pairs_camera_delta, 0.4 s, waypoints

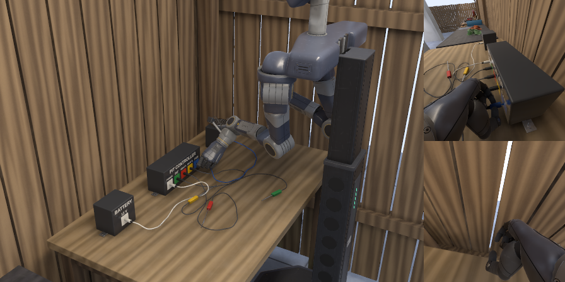R 294 -127 2325, -35 66 67, 65 -34 67, 11, tips 17 29 106, 17 66 108, 7 43 74, -10 40 66, -21 39 59. L -50 110 2077, -45 68 58, 44 -40 80, 1, tips 17 -35 106, 19 -56 108, 6 -45 63, -11 -43 56, -22 -42 51. Base. Camera 1048, -1 -90 -44

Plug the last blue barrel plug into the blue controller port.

R: position x=+0 y=+0 z=+0 rotation rx=+0.1 ry=-0.2 rz=-0.1 grip=+1 index index_x=+0 index_y=+0 index_z=+0 middle middle_x=+0 middle_y=+0 middle_z=+0 ring ring_x=+0 ring_y=+0 ring_z=+0 little little_x=+0 little_y=+0 little_z=-1 | L: position x=-4 y=-2 z=+3 rotation rx=-0.1 ry=-0.2 rz=-0.7 grip=-1 thumb thumb_x=+4 thumb_y=-25 thumb_z=-16 index index_x=+6 index_y=+23 index_z=-18 middle middle_x=+0 middle_y=+0 middle_z=+0 ring ring_x=+1 ring_y=+0 ring_z=+0 little little_x=+1 little_y=+1 little_z=+1 | base forward=+0 left=+0 turn_left=+0.0
